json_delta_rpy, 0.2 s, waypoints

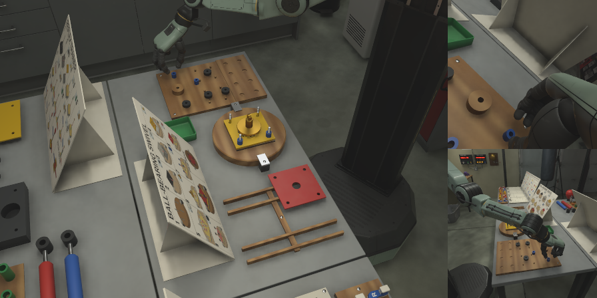R 436 -642 49, 0 0 -100, 94 -35 0, 28, tips 20 33 148, 31 80 150, 8 79 150, -14 48 80. Base. Camera 1275 382 1071, -49 -45 -75, -67 75 -2

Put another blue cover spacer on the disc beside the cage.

{"arm": {"position": {"x": -0.2, "y": 2.7, "z": -10.7}, "thumb": {"thumb_x": -0.3, "thumb_y": -0.4, "thumb_z": 0.1}, "index": {"index_x": 0.0, "index_y": 0.6, "index_z": 0.1}, "middle": {"middle_x": 0.0, "middle_y": 0.1, "middle_z": 0.0}, "ring": {"ring_x": 0.0, "ring_y": -0.1, "ring_z": 0.0}}, "base": {"forward": 0.1, "left": 0.0, "turn_left": 0.0}}
